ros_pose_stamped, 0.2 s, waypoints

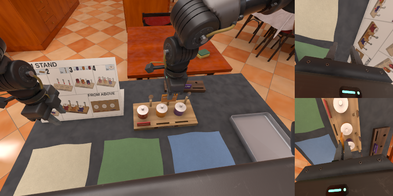R 422 -137 193, 0 0 -100, 100 -5 0, 5. L 389 297 171, 0 0 -100, 100 -3 0, 40. Base. Head -7 53. Camera 124 -9 585, 60 -7 -80, -12 -99 0
right_pose: {position: {x: 0.4217, y: -0.1367, z: 0.1929}, orientation: {x: 0.723, y: 0.691, z: 0.000, w: 0.003}}
right_gripper: {position: 0.0051}
left_pose: {position: {x: 0.3886, y: 0.2966, z: 0.1713}, orientation: {x: 0.717, y: 0.697, z: 0.000, w: 0.002}}
left_gripper: {position: 0.0399}
base: {forward: 0.0000, left: 0.0000, turn_left: 0.000}
head: {pan: -0.121, tilt: 0.919}

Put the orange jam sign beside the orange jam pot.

right_pose: {position: {x: 0.3798, y: -0.1170, z: 0.1057}, orientation: {x: 0.717, y: 0.697, z: -0.003, w: -0.001}}
right_gripper: {position: 0.0050}
left_pose: {position: {x: 0.3886, y: 0.2961, z: 0.1711}, orientation: {x: 0.717, y: 0.697, z: -0.002, w: 0.003}}
base: {forward: 0.0001, left: 0.0000, turn_left: 0.000}
